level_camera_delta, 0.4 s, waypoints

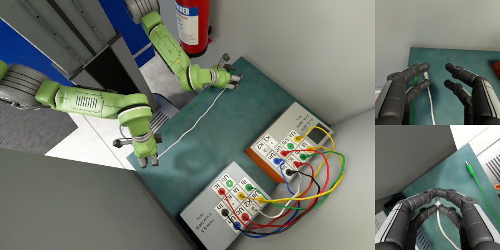R -169 635 74, -5 93 -37, -20 35 91, 0, tips 18 -5 144, 18 4 143, -18 8 146, -18 -8 146. L 159 664 424, 70 59 39, 58 -15 -80, 27, tips 18 22 147, 18 -22 147, -18 -22 147, -18 22 147. Base. Camera 746, -6 95 30, 100 6 0

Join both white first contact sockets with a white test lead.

R501499497501503497500t500534473i500456459m500451454r500549453 L490527518524502496499t500500500i500500500m500500500r500500500
